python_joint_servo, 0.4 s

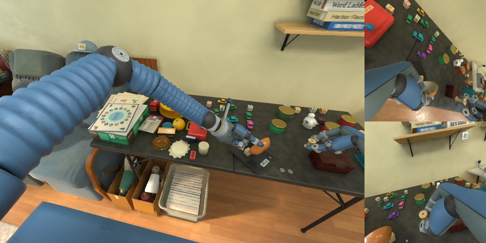R joints 123 28 -18 101 -63 43 75, 718 -489 191, 27 59 -76, 91 -42 0, 11, tips 27 49 197, 29 99 200, 11 73 101, -19 69 90. L joints 95 5 45 79 47 -4 -1, 690 -242 167, -21 -94 -26, -68 -4 73, 0, tips 27 -63 197, 31 -87 200, 11 -72 101, -19 -69 90. Torso joints 324. Camera 105 11 766, 74 17 -66, 21 -98 -1
right.servo_j([2.150, 0.493, -0.320, 1.754, -1.098, 0.758, 1.315])
right.gripper.move(0.011)
right.move_thumb(0.027, 0.049, 0.197)
right.move_index(0.029, 0.099, 0.200)
right.move_middle(0.011, 0.073, 0.101)
right.move_ring(-0.019, 0.069, 0.090)
left.servo_j([1.653, 0.079, 0.790, 1.382, 0.826, -0.077, -0.009])
left.gripper.move(0.000)
left.move_thumb(0.027, -0.063, 0.197)
left.move_index(0.031, -0.087, 0.200)
left.move_middle(0.011, -0.072, 0.101)
left.move_ring(-0.019, -0.069, 0.090)
torso.move(0.324)

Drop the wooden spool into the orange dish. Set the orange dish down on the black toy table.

right.servo_j([2.153, 0.410, -0.244, 1.767, -1.216, 0.756, 1.333])
right.gripper.move(0.000)
right.move_thumb(0.031, 0.069, 0.191)
right.move_index(0.032, 0.078, 0.193)
left.servo_j([1.614, 0.254, 0.981, 1.634, 0.555, 0.348, -0.152])
left.move_thumb(0.032, -0.082, 0.191)
left.move_index(0.034, -0.066, 0.192)
left.move_middle(0.011, -0.071, 0.101)
torso.move(0.320)
